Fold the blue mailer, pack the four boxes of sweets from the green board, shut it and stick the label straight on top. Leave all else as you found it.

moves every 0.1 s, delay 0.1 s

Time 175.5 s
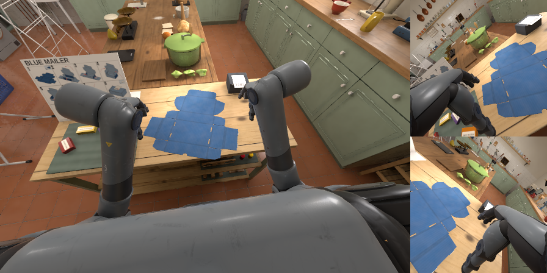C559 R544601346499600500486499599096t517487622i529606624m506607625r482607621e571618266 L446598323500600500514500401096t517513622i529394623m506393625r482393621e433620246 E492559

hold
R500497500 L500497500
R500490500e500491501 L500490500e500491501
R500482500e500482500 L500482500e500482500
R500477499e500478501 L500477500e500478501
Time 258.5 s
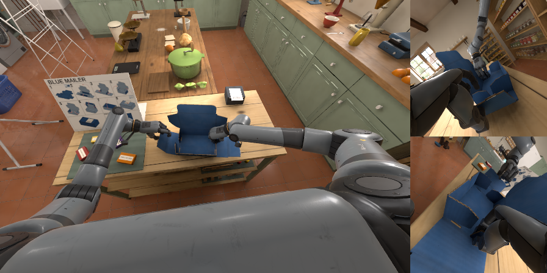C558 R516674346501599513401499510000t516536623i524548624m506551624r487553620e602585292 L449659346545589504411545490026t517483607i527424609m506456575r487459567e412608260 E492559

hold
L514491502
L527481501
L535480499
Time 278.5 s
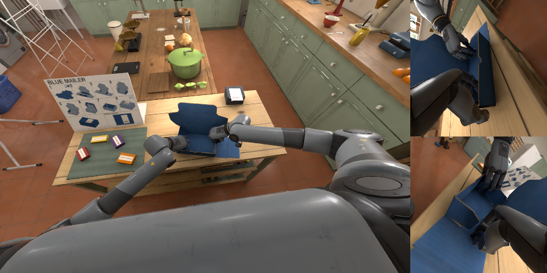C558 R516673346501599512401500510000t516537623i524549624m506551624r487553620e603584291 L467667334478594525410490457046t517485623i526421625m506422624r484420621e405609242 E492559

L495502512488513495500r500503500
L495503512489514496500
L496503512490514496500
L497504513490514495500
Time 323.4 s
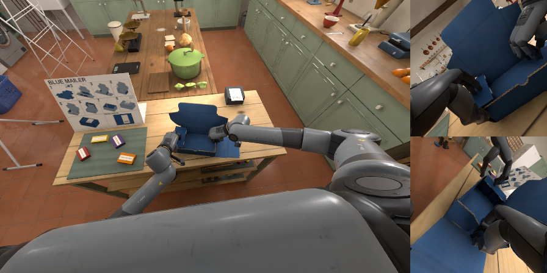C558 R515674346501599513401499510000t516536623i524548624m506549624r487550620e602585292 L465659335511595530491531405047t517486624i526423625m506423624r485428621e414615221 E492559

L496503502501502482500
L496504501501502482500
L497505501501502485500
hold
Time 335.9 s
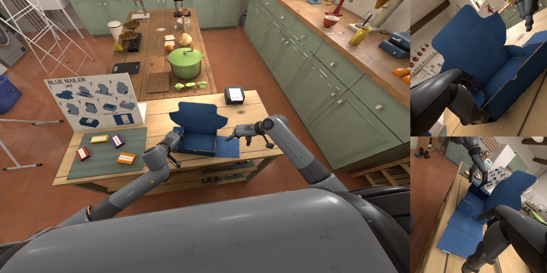C558 R544659339488599504405487528070t517487622i529603624m506544575r487540567e598609249 L467659334499596526470525408047t516485624i526422624m506421625r485421621e402608232 E492559

Li500502500
hold
hold
hold
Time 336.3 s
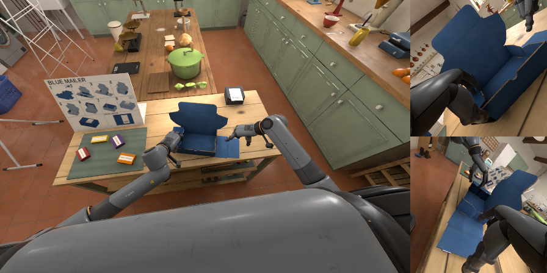C558 R544660339489599503405488528070t517487622i529603624m506544575r487540567e598609249 L467660334499596526470525408047t516485624i526422624m506421625r485421621e402608232 E492559

hold
R500503500t500507502i500499501 L497510500
R502505500500501501500t500514502i499493501 L497511500
R502506500t500517499i499488501
R502506501t500513494i499488498 L497511501
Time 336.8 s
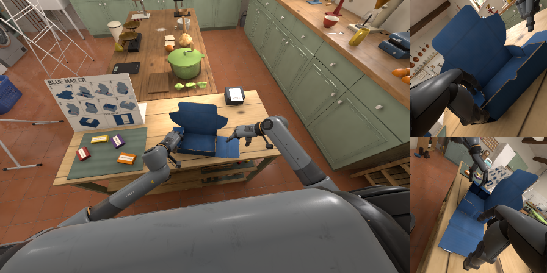C558 R545661339488599504405487529049t517503622i528593625m506544575r487540567e598610249 L466660334499596527470525408047t516485624i526422625m506421625r485421621e402608232 E492559

R502506501t500511488i499490494 Lm500497502
R502507501500500501500t500511486i499490487 Li500502501
R502507502t500504493i499489486
R502506502t501504495i500497493
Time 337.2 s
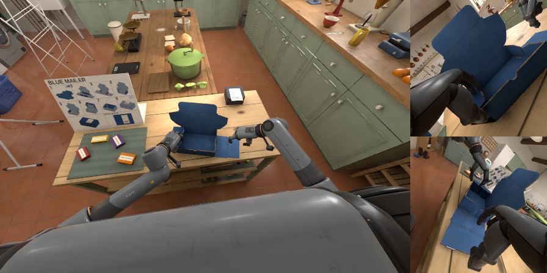C558 R546664339487599504405486529030t517514609i527578611m506544575r487540567e598610248 L467660334499596527470526408047t516485624i526422625m506422624r485421621e402608232 E492559

R502506501i500497496 Li500502500
R502506501t501506499i500496500m500500499r500500499 L497511500
R502506501500500501500t500501500i500499499m500499500r500500499 Lm500496502
R502506501i500500499r500501500 Li500502499
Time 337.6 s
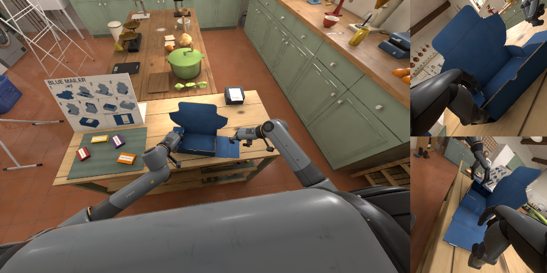C558 R547666339486599504405485529025t518518608i527575610m506544575r487540566e597610248 L467660334499596527470526408047t516485624i526422625m506422624r485421621e402608232 E492559

R503507501r500500501
R503507502
R502506502
R502506501500500500500m500501500
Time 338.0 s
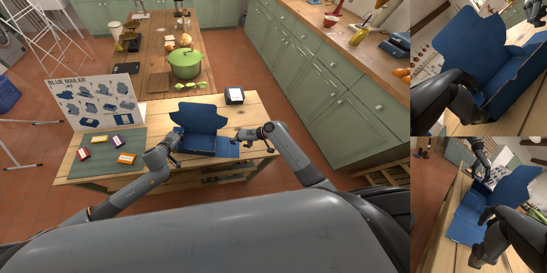C558 R548669339486599504405485529026t518517608i527576609m506543575r487540567e597610248 L467660334499596527470526408047t516485624i526422625m506421624r485421621e402608232 E492559

R502507501
R502508501
R499514501
R497520501499500499500
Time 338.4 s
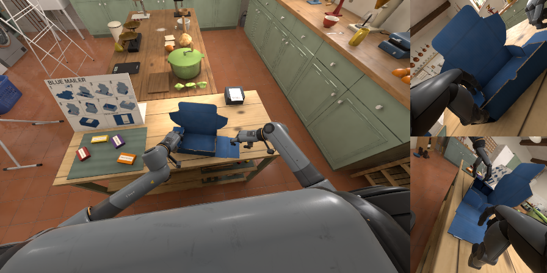C558 R549674338486599504405485529027t518517608i527576609m506544575r487540567e596611248 L466660334499596527470526408047t516485624i526422625m506421624r485421621e402608232 E492559

R497515502
hold
Lm500496503
hold
hold
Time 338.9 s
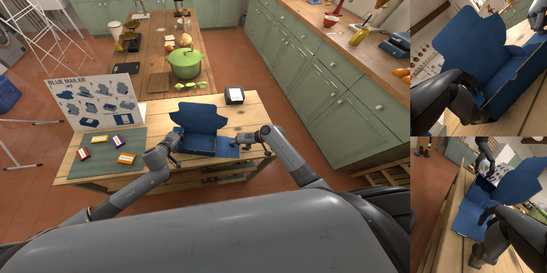C558 R548676339486599504405486529027t518517608i527576609m506544575r487540567e595611249 L467660334499596527470526408047t516485624i526422624m506422625r485421621e402608232 E492559

hold
hold
R500501503
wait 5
R499504502500500499500 Li500502500
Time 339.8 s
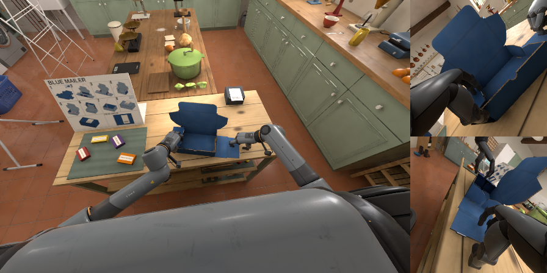C558 R548676339486599504405486529027t518517608i527576609m506544575r487540567e595611249 L467660334499596527470526408047t516485624i526422624m506422625r485421621e402608232 E492559

R499507502 Li500502501
R498507502500500499500
R498507501499500499500
R496505502 Li500502500
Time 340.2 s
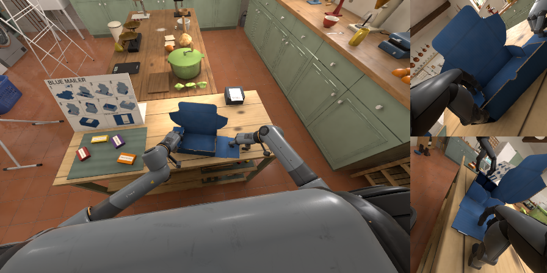C558 R548678339488599504405487529027t518517607i527576609m506544575r487540567e595612250 L467660334499596527470526408047t516485624i526422625m506421625r485421621e402608232 E492559

R492504502 Lm500496502
R490504502
R490504502t500499501 Li500502499
R489504502
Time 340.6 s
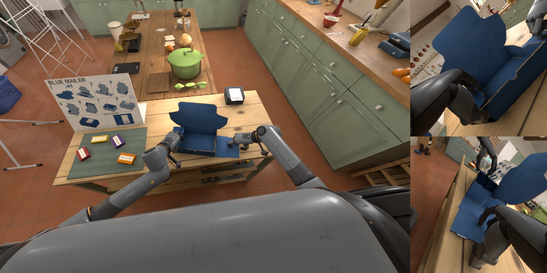C558 R545678340489599503405488529027t517517607i527576609m506544575r487540567e594612251 L467660334499596527470526408047t516485624i526422625m506421625r485421621e402608232 E492559

R490504502
R493502502501500504500
R495499501502499508500
R495497501503500510500t500502500
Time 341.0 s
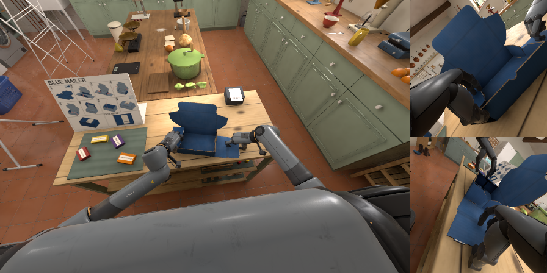C558 R543677340484599505405484528029t517515608i527576609m506544575r487540567e593612251 L466660334499596527470526408047t516485624i526422625m506421625r485421621e402608232 E492559

R496496502503500511500 Lm500496502
R496495502503500511500t501503499
R497494501502500510500 Lm500497501
R497495501502500510500t501504498
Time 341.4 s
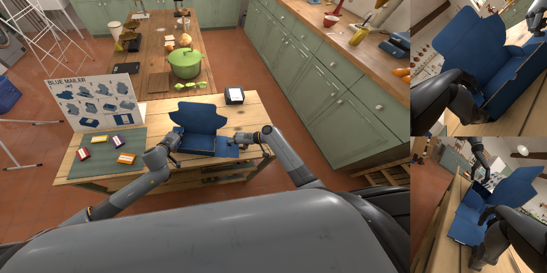C558 R543675340471595509409469527029t517515609i527576609m506544575r487540567e593613248 L466660334499596527470525408048t516485624i526422625m506420625r485421621e402608231 E492559

R498495501502500510500t501504498 Lm500499501
R498494501503500509500t501505498
R497494501503500509500
R496494501502500509500 Lm500500502
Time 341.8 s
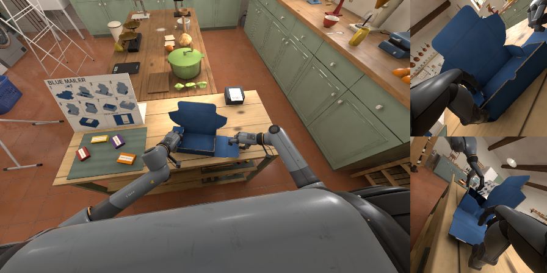C558 R543672340459590513414457525027t517516608i527576609m506544575r487540567e592613247 L466660334499596527470525408048t516485624i526422624m506419624r485421621e402608231 E492559

R495493501502500508500
R492490502501500505500 Lm500501502
R488486502
R481482503499500500500 Lm500501502
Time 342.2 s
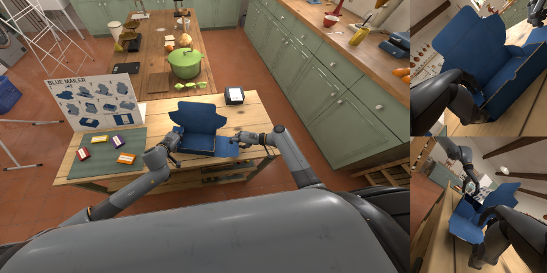C558 R542667340453587514417451525027t517517607i527576609m506544575r487540567e591614246 L466660334499596527471525408047t516485624i526422624m506420625r485421621e402608231 E492559

R474478504499500499500
R467476505499500498500 Lm500502501
R463475506499500497500
R464475506t500498501 L499511499496500500500
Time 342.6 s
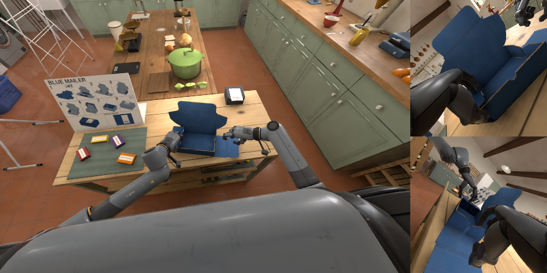C558 R530657341456589513415454525024t518519607i527576609m506544575r487540567e592614247 L466660334499596527470526408047t516485624i526422624m506420625r485421621e402608231 E492559

R464479506
R461484506500501499500 Lm500503501
R460490506499501497500 Li500501501
R461497506499500495500t500499500
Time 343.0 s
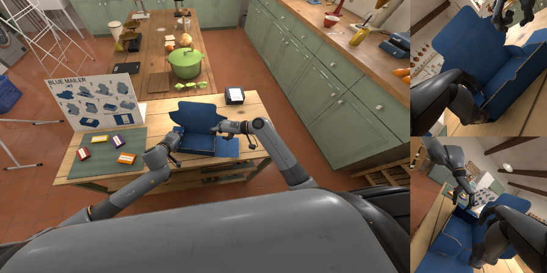C558 R514650343459590512414457526026t517517607i527576609m506544575r487540567e588615251 L466660335499596527470525408047t516485624i526422625m506420625r485421621e402608232 E492559

R464503506498500493500e482507517
R468508505498500494500 Li500501500
R476509503499500495500 Lm500504501
R500500501
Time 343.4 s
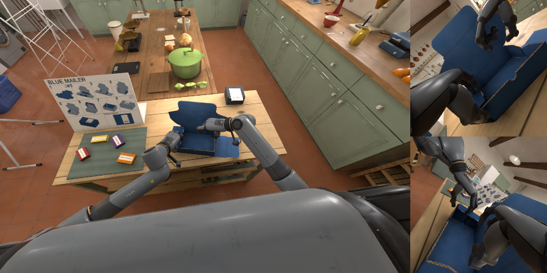C558 R501652344467594510410466527027t517517607i527576609m506544575r487540567e581617258 L467659334499596527470525408047t516485624i526422625m506421625r485421621e402608232 E492559

R525488498
R538486496
R542488496
R545493497 Li500500499m500504501
